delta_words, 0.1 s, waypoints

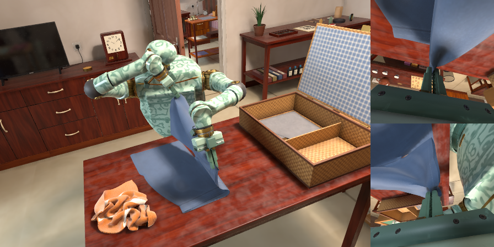R -95 518 1148, 43 89 17, -36 0 93, 3. L 43 657 773, 17 91 -39, 93 -1 37, 4. Base. Camera 1596, -5 51 86, 99 10 0

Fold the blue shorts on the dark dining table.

R left 1 close 1 L left 1 tipaway 1 close 2 B500500500
